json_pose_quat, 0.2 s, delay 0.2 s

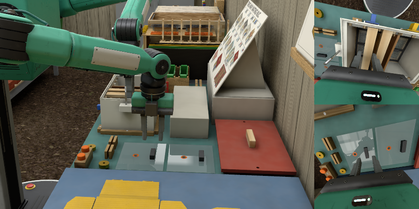R 557 -379 851, -1 1 -100, 100 -1 -1, 34. L 463 -156 894, 1 0 -100, 1 100 0, 33. Base. Camera 652 -1400 1344, -8 93 -36, 100 8 0
{"right": {"position": [0.557, -0.379, 0.851], "rotation": [0.006, -0.710, -0.704, 0.001], "gripper": 0.034}, "left": {"position": [0.463, -0.156, 0.894], "rotation": [0.004, 0.005, 1.000, -0.002], "gripper": 0.033}, "base": [0.000, 0.000, 0.000]}

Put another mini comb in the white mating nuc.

{"right": {"position": [0.556, -0.379, 0.851], "rotation": [0.006, -0.710, -0.704, 0.002]}, "left": {"position": [0.462, -0.154, 0.925], "rotation": [0.003, -0.008, 1.000, 0.000], "gripper": 0.028}}
